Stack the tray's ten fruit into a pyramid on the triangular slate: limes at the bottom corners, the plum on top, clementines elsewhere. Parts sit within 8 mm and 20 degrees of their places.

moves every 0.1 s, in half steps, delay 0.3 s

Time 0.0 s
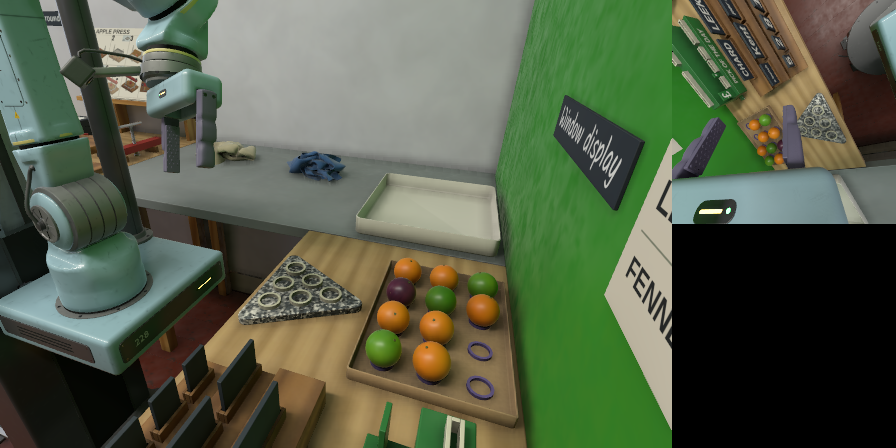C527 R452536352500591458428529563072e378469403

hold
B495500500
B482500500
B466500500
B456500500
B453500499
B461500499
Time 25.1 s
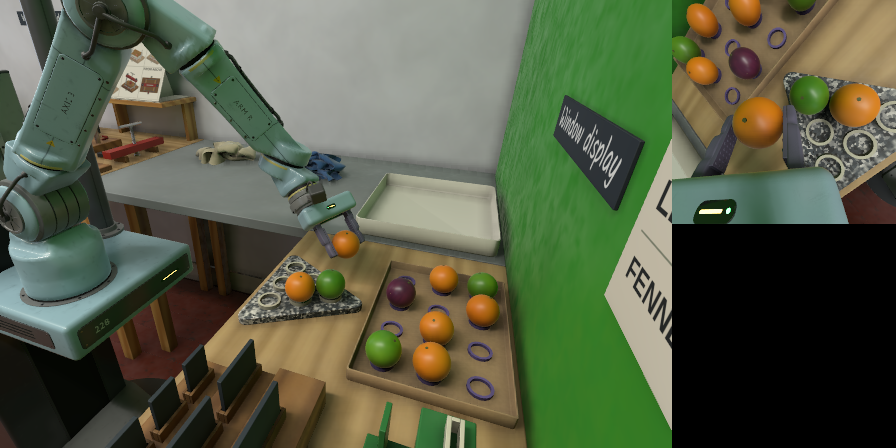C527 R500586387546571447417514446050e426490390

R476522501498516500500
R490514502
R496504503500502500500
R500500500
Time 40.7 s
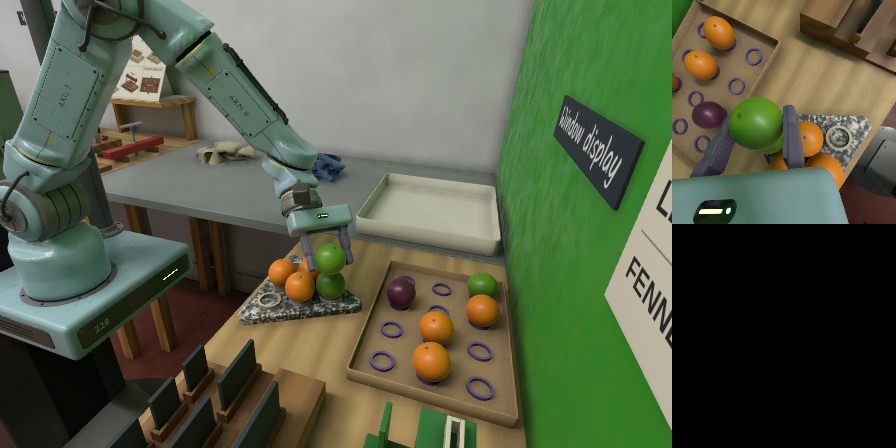C527 R492582372526568432406501465051e424488394

R457534568497506484500
R468550552497506486500
R483550528496504489500
R492538512498504492500
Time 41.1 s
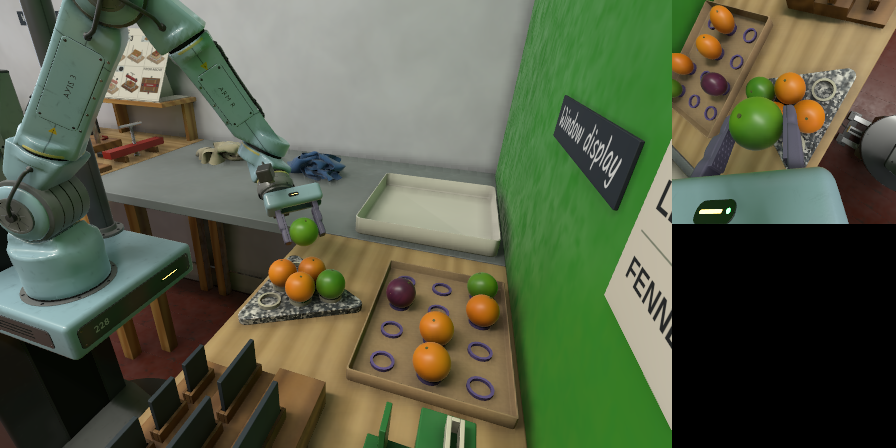C527 R481581390532562428406513469051e421485404

R498520502499502496500
R500508500
R500502500
hold
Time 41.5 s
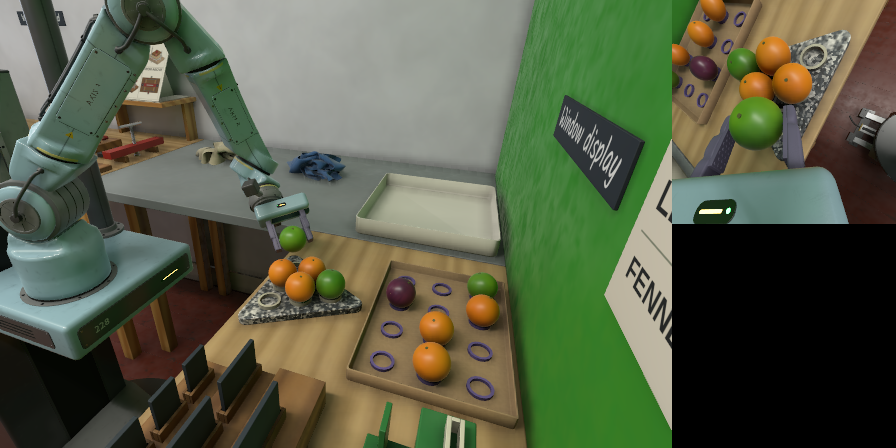C527 R476591398535558426406521472051e428490410

hold
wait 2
R504514497
R507530494
R505536495
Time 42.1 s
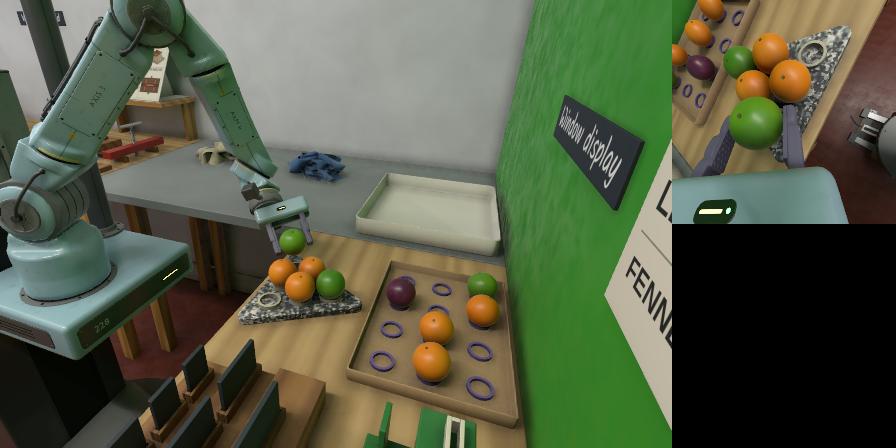C527 R476592398535557426406521472051e429491411

R501530496
R500518498
R500512498
hold
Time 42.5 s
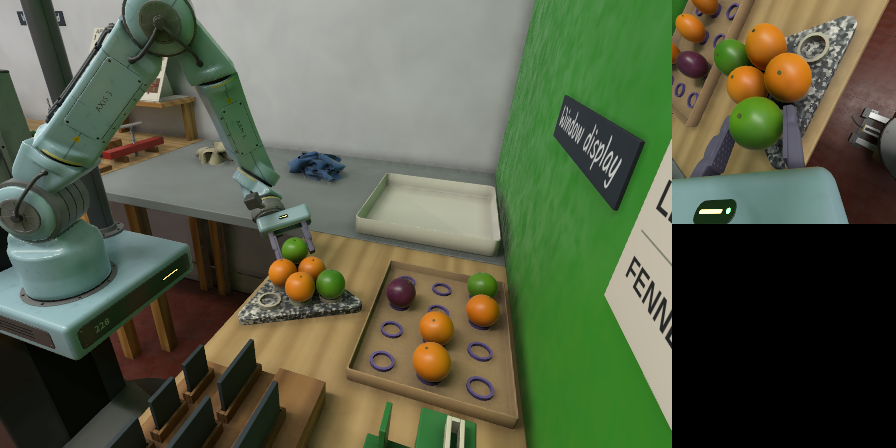C527 R477597397535557426406521472051e433494411

R500502500500500500507
hold
hold
hold
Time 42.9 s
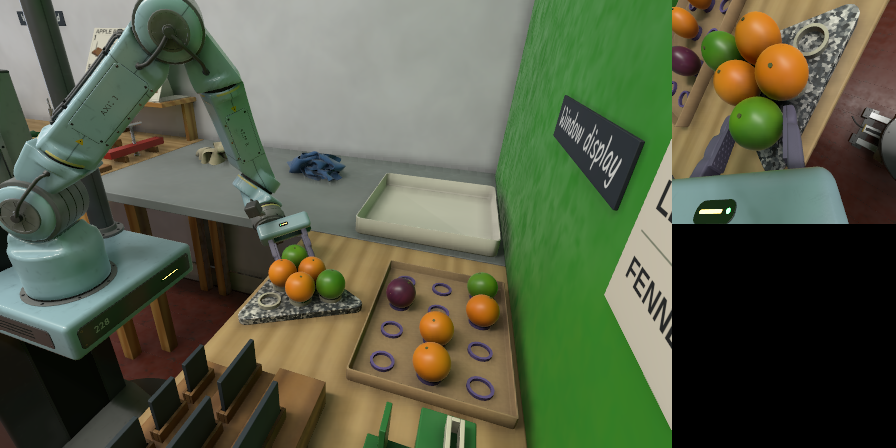C527 R477600396535557426406521472051e436496411

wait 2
R496496501
R492488502
R488472509
R487456515
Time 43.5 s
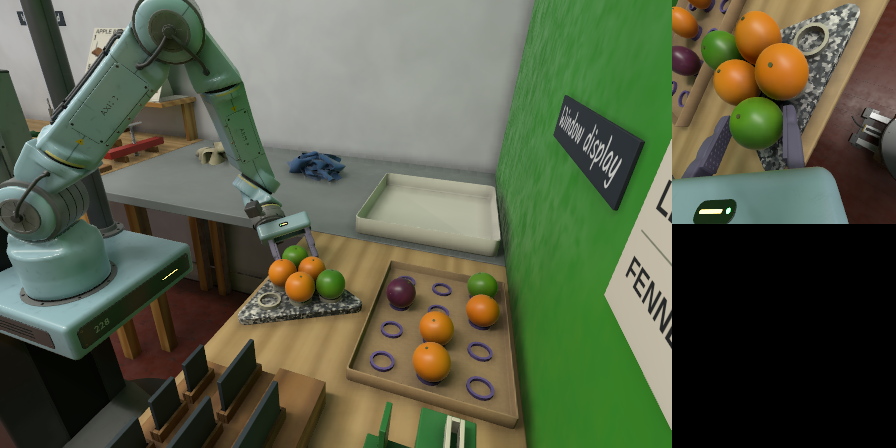C527 R477600396535557426406521472058e436497411

R499438516498492502500
R525430511497484505500
R563446497495478505500e476482483
R594470483493472506500
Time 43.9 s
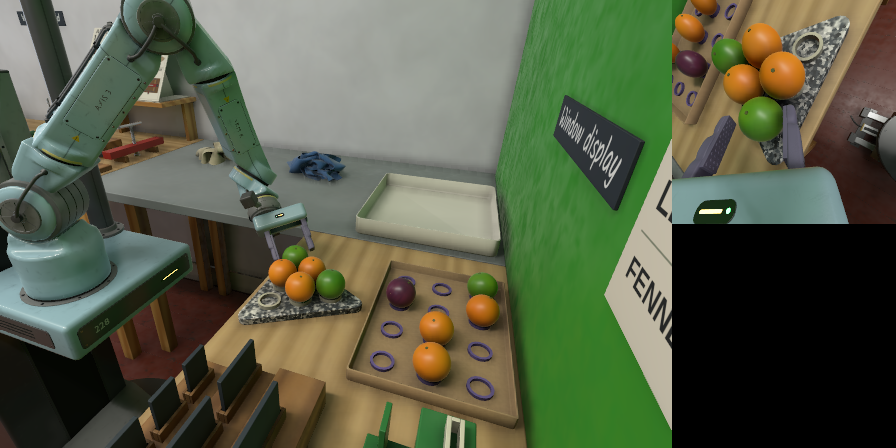C527 R475594398535557426406521472058e431492412

R611486473493470507500
R610490471493468507500
R610494471493468506500
R610498471493468506500
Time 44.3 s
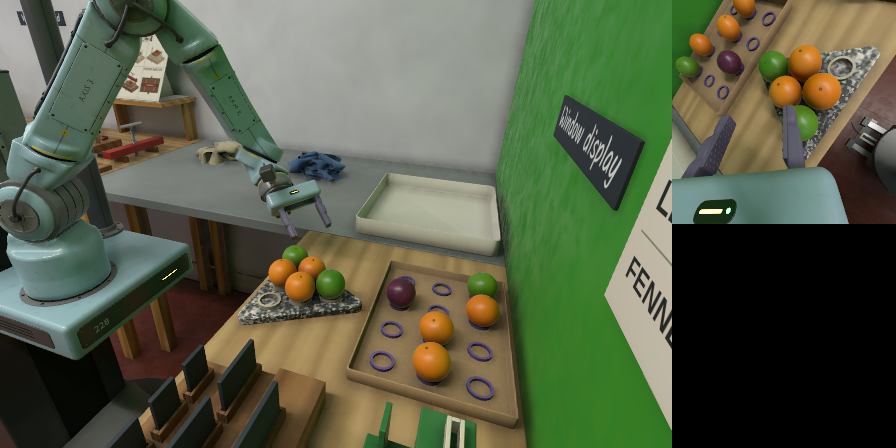C527 R487583398544556430411516457058e425488409

R613500473493468506500
R610502471493468506500e539536463
R608504471493468506500e541542461
R610508471493468507500
